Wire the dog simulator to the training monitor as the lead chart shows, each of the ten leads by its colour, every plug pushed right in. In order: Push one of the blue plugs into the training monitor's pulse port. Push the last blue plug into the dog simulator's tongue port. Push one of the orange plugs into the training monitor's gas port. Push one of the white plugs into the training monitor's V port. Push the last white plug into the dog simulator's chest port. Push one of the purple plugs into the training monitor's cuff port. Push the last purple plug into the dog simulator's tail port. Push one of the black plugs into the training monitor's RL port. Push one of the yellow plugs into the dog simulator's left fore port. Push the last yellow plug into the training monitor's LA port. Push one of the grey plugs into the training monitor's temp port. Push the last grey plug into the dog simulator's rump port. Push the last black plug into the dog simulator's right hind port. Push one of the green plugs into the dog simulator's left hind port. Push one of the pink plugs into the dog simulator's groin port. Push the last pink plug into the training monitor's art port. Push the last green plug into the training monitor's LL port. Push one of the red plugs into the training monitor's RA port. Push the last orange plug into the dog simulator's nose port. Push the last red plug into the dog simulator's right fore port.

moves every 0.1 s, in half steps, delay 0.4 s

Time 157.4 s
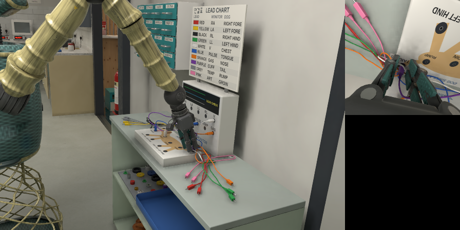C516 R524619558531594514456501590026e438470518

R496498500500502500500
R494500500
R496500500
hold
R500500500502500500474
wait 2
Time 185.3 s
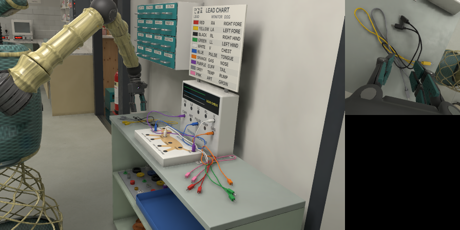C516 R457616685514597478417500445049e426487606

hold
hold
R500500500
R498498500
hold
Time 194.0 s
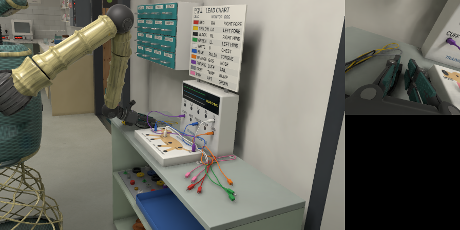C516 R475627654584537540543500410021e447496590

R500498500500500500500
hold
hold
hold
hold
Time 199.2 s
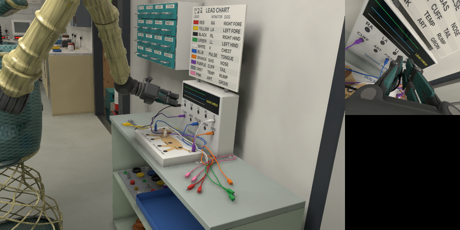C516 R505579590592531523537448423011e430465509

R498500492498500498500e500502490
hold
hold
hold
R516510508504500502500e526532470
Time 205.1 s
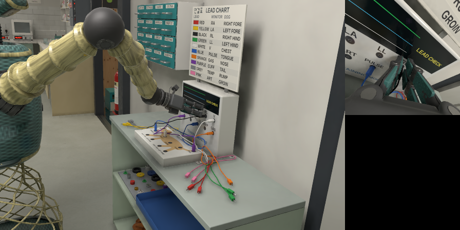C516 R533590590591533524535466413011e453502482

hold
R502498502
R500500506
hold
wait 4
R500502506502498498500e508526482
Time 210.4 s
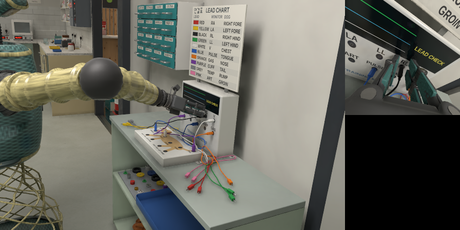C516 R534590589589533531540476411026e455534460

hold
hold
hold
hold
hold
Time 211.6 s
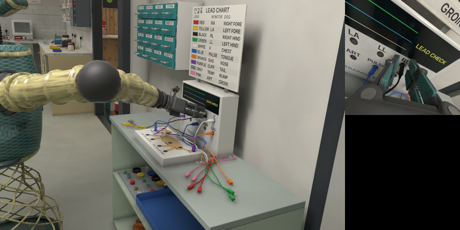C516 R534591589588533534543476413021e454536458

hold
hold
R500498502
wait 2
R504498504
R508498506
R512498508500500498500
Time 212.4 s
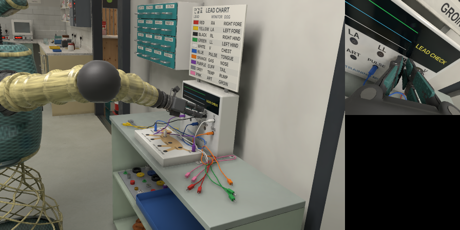C516 R534591588588534534543476413011e454536458

R516500508
R518500510
R520500512
R516500512
R500500502502498498500
R500500502
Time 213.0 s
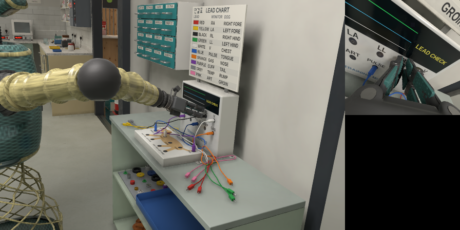C516 R535591589588534533542476413011e455534460

hold
hold
hold
hold
hold
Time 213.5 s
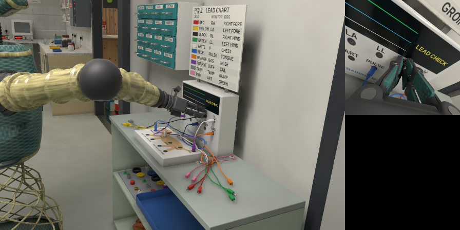C516 R535591589588534533542476413011e455535460

R500498506500498498516
hold
R500500504
hold
R498500496
R492500496
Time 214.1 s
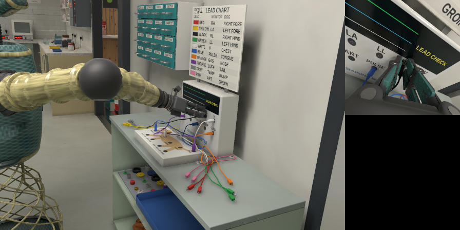C516 R535591590588533534543475413027e455534460

R486498494
R490498498
R496498502
hold
hold
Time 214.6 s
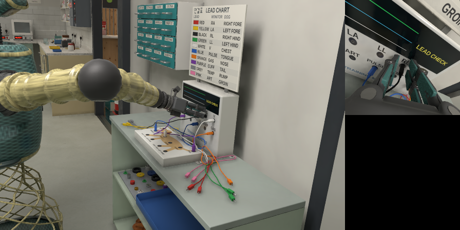C516 R534591588588533534543475413027e454535459

hold
hold
R498500500
hold
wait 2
R482490492
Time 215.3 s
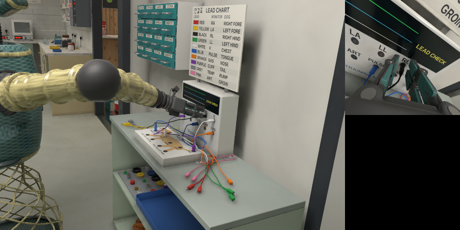C516 R533591589588533534543475413027e454535459

R460482483
R434474485500496500500
R418474493496488502500e465516453
R412480511492474504500
R414488529488460506500
R419494543486452506500
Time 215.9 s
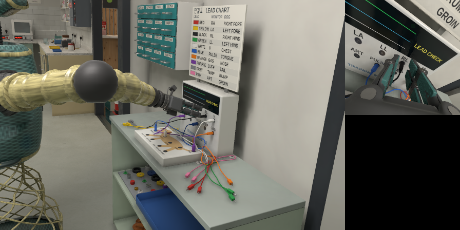C516 R527588586588533534543475413027e450536453

R427498549488448506500
R431500551488448506500
R435502553488448506500e494466504
R433502555488448506500
R437502551490450506500
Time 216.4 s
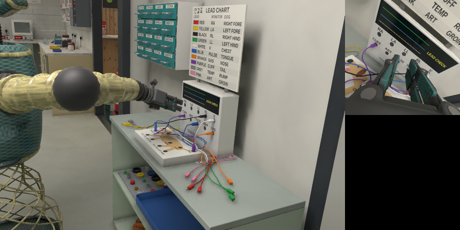C516 R506585591575539554566471430027e442538444

R451500537494462506500
R470498524496476504500
R478500518496480502500e493430536
R478500518496482502500e491428540
R476500520496484502500e485398562
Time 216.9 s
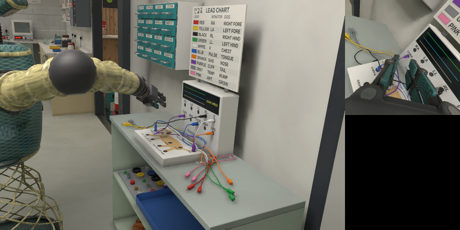C516 R488585605540549577591469472027e441525447

R478498518496484502500e475368586
R478498518496484502500e468362602
R480498516498484502500e464372611
R480500514498484502500
R480500516496484502500
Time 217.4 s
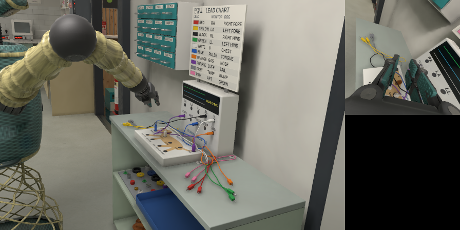C516 R480585610524553582595471491027e438504458

R478500516496484502500e483444574
R476500518496482502500e491464558
R464500525496472504500e493464570
R443498537494460506500e490454604
R431498549494452508500
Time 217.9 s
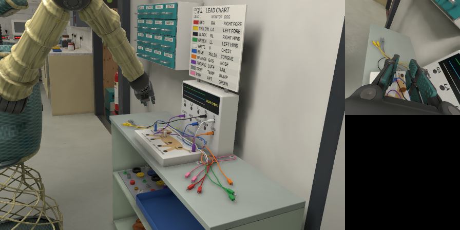C516 R474585615509555583596472509027e429472488

R427500551494448510500
R431504547494448510500
R433506547496450512500e514498610
R435512555496450512500e522510614
R441520559496448512503e534526613
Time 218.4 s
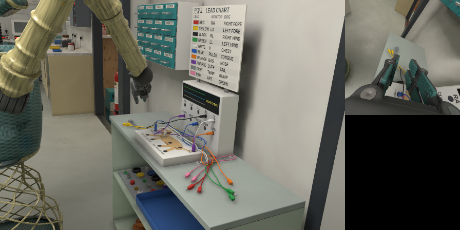C516 R462584623482559579590477537027e428463508

R451534561498448514500e548546613
R465546559498452516513
R481558560498452518500
R497568556498452518511
R511576552498452518500
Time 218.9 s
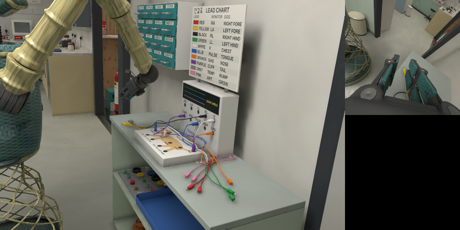C516 R443588638439558554560489580030e435466545

R519576548498452520503
R523574546500462518500
R525572542500472512500
R524556528500484508500
R520540516
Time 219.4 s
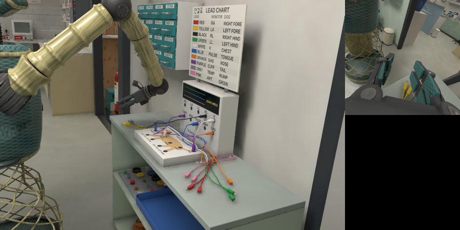C516 R441604652415548520522498597051e448487572

R514524506
R506516502
R500510500500500498500
R498504500
hold
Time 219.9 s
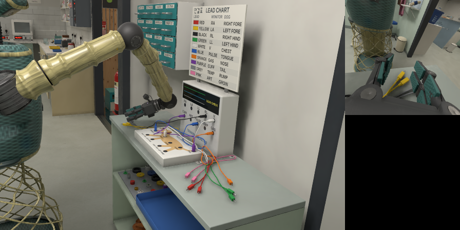C516 R448621661407538499499500600054e457513591

hold
hold
R496498500500508492482e480470508
R492496500498516484500e462444515
R490492502498520482500e462440505
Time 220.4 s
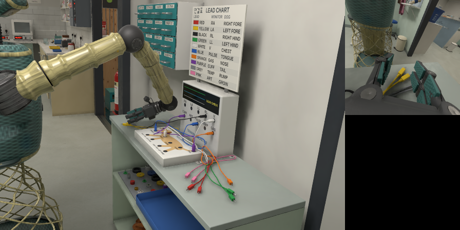C516 R448623662408539499499500600054e457515592

R492494502498520482500e470444494
R494498500498520480500e474448486
R494496500498520482500
R498496498498524490500
R506500496500528496500
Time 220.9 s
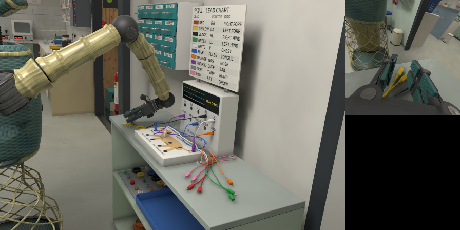C516 R446622662414550511513501599036e450503592

R510504494500530500500
R510502494500530502500
R508502496502530502500
R508502496502528500500
R506502496500516500500
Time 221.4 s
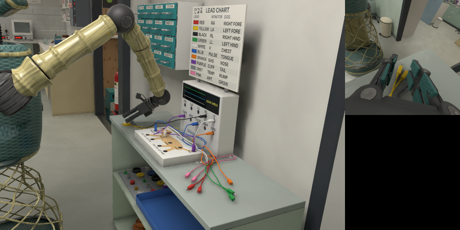C516 R447623661423557530536500593036e448494585

hold
hold
hold
hold
R500500500500500500486
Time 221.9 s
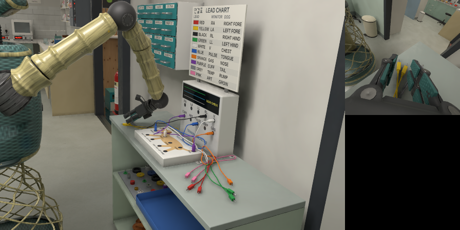C516 R448623660430556544553500585036e450492578

R500504498
R502506494
R502506492500500498500
R500508496
R500510498
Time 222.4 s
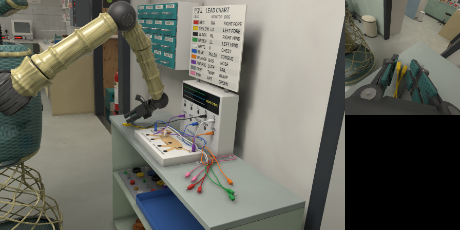C516 R448623660430556544553500585023e450492578

R500512500
R500510500
R500510500
R500510500
R500512500
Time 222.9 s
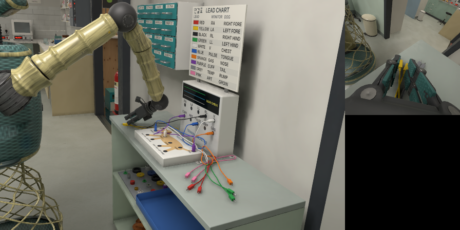C516 R449626659430556544553500585022e451494578

R500510500
R498510500
R500500500
hold
hold
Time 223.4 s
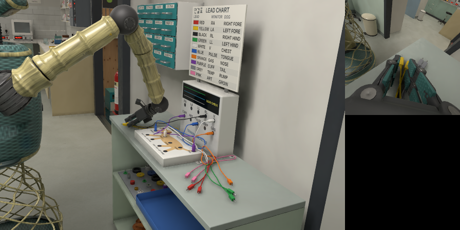C516 R449629659430556544553500585022e452496579

R498500500
hold
hold
R490500504
R482500508
R480500510
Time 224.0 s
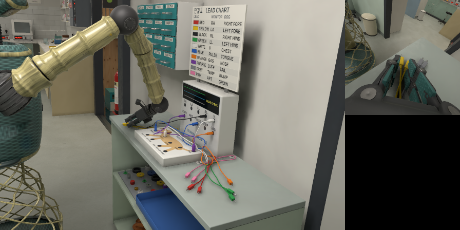C516 R449629659430556544553500585022e452496579

R480500510
R480500508
R480500508
R488500506
R496500502500500500478
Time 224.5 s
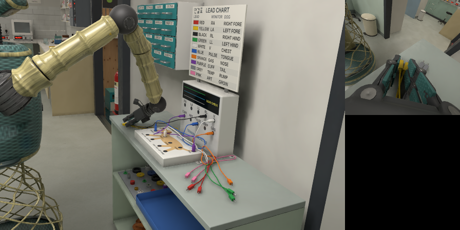C516 R445629661430556544553500585022e451495580

hold
hold
hold
hold
hold
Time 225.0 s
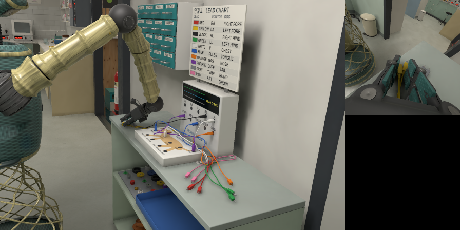C516 R442629662430556544553500585018e451495581

hold
hold
hold
hold
hold
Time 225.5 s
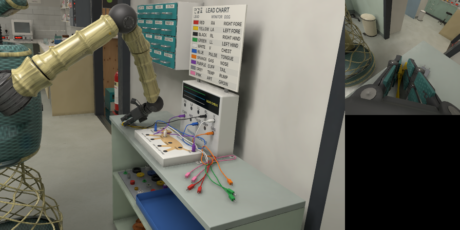C516 R442629662430556544553500585016e451495580

hold
hold
hold
hold
hold
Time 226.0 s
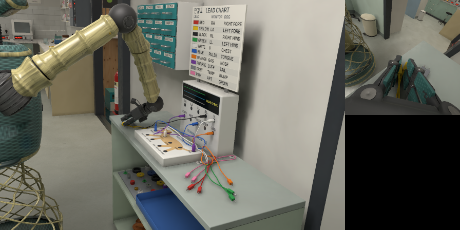C516 R443628662430556544553500585016e451494580

hold
hold
hold
hold
R500500500
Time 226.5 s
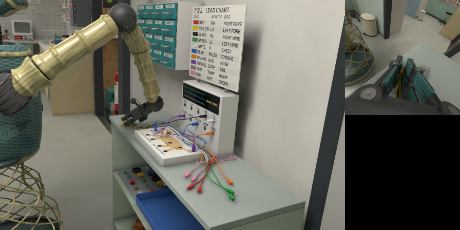C516 R443628662430556544553499585011e451494580

hold
hold
hold
R500500500500500500510
R500500500500500500507
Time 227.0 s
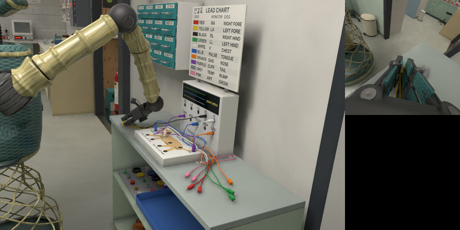C516 R443628662430556544553500585011e451494580

hold
hold
R498500502500494500500
R494504504500480500500
R492506504500474500500
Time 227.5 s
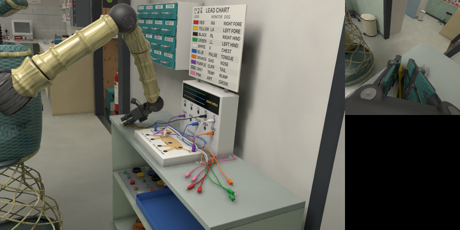C516 R443628662430556544553500585018e451494580

hold
R498502500500496500500
hold
hold
R500502500500500500482
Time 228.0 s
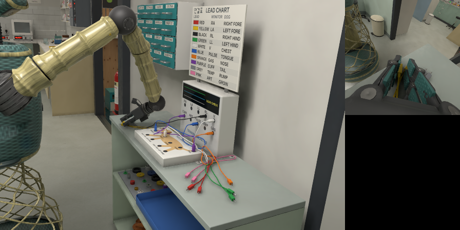C516 R442629662425556535542499591018e450496585

hold
hold
hold
R498502502
hold
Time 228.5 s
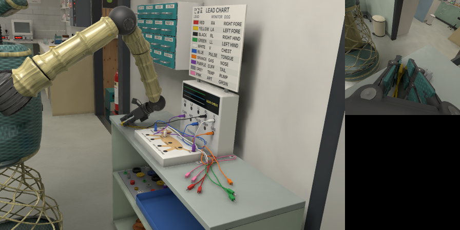C516 R442629662425556534541499591012e450497586

hold
R498494502
R498484502
R500476500
R500476500
R500486500
hold
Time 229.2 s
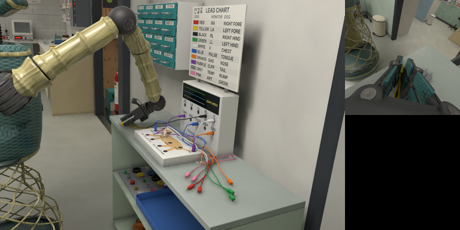C516 R442628662425556534541500591011e449495585

R500498500
hold
hold
hold
hold
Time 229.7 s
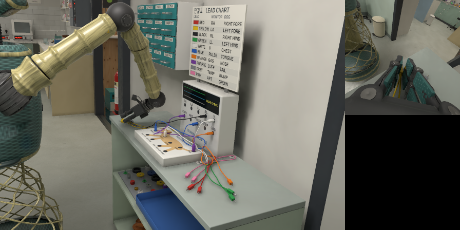C516 R442624662425556534541499591011e448493584

hold
R504500504500506500500
R510498510500512500500
R516496512500516500500
R520496516500522500500
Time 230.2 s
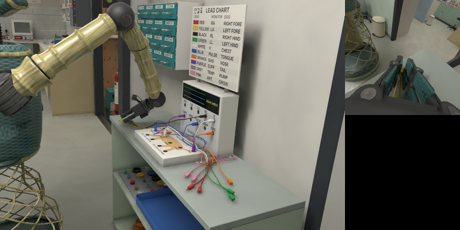C516 R442624662425556534541499591011e448493584

R522496518500526500500
R524494518500526500500
R526494520500526500500
R526496518500526500500
R524498514500526498500
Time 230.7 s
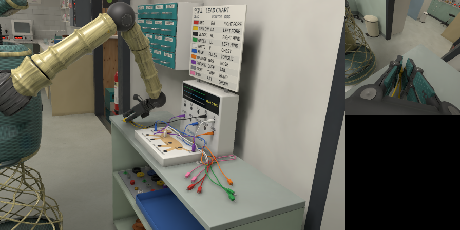C516 R446624665430556545554500584011e449493581

R524500512502526498500
R526502510502526500500
R528506506500526500500
R526506506500526500500
R524504506500526500500
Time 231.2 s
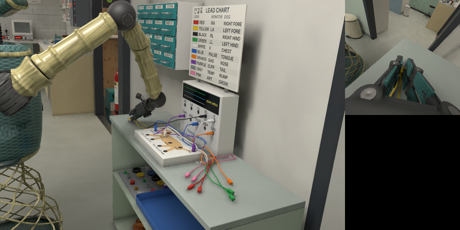C516 R452623670443556560573500569011e451492576

R524506504500526498500
R522508502500526498500
R518508502500524500500
R516508502500526500500
R514508500500526500500
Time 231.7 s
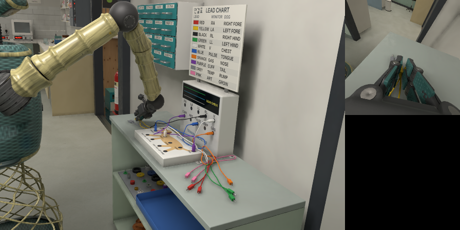C516 R460624672460556572587500549011e455493568

R514508498502524500500e533530443
R512506500502524500500e535538439
R510508498500522500500e529532450
R508506498500516500500e510512482
R504502500500512500500e494492510
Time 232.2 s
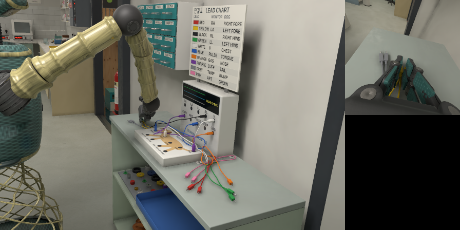C516 R465627673479556580597500526011e461498557

R502500502
R502500500500502498514
hold
hold
hold
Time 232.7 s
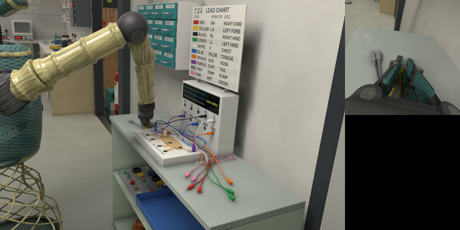C516 R467628673491556583599500510011e464501552

R500498500
R500488500e492486504
R500478500e482472508
R498474502e478470512
R498476502500500500514e480472512
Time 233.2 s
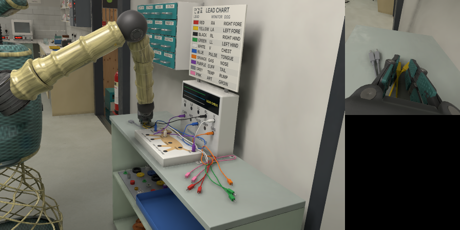C516 R467628673492556583600499510026e464501553

R500482500e486480504
R500490500498500500516
hold
hold
R498500500
